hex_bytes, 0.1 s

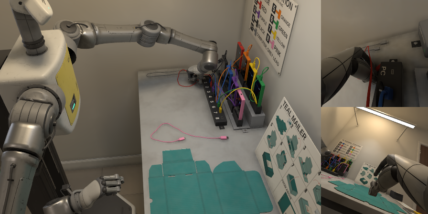R -178 926 661, 82 44 38, 47 -88 2, 9, tips 17 33 122, 18 68 124, 7 47 81, -11 44 71. L 158 1026 1396, 4 100 3, 66 0 -75, 0, tips 19 -45 119, 20 -59 120, 7 -47 72, -11 -45 63. Base. Camera 1025, -3 65 76, 100 4 0

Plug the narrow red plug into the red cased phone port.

803802805800800800E9D80080080080080080080080080080080080080B7FF7A7800800800FFF7FF8288117FF7E881E8017F37F5800800800800800800
